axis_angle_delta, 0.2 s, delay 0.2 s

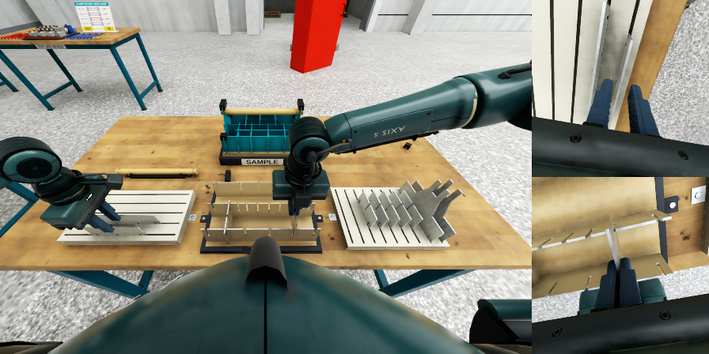R 352 -70 115, 0 0 -100, 1 -100 0, 2. L 327 380 98, 0 0 -100, -100 0 0, 20. Base. Head 0 48. Camera 108 0 507, 67 0 -74, 0 -100 0

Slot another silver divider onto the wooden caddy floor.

right position: 0.0 0.0 -3.3; rotation: 0.54 -0.81 0.24 0.2; gripper: 0.0
left position: 0.0 0.0 0.0
base: 0.0 0.0 0.0
